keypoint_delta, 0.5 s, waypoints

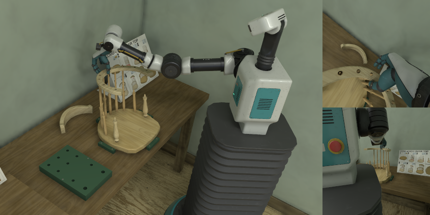R -187 931 1507, 24 96 -13, -83 27 48, 49, tips 15 15 124, 24 78 125, 6 78 125, -10 40 66, -21 39 59. Base. Camera 1244, 7 60 80, 99 -12 0

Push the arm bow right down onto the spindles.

R495459499545490495463512530t500475500i500526500m500526500r500500500l500500499 B500500500
